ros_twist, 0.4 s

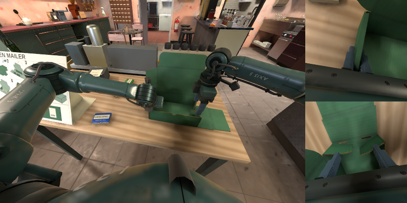R 475 -121 78, 1 1 -100, -100 0 -1, 78. L 485 91 29, 59 0 -81, 1 -100 0, 11. Base. Head 11 43. Camera 109 17 409, 72 14 -68, 20 -98 0

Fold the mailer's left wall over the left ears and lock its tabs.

right_twist: {linear: {x: 0.000, y: 0.000, z: 0.000}, angular: {x: 0.00, y: 0.00, z: 0.00}}
right_gripper: {position: 0.078}
left_twist: {linear: {x: -0.005, y: 0.000, z: -0.043}, angular: {x: 0.00, y: 0.00, z: 0.00}}
left_gripper: {position: 0.010}
cmd_vel: {linear: {x: 0.000, y: 0.000}, angular: {z: 0.000}}
head: {pan: 0.00, tilt: 0.00}
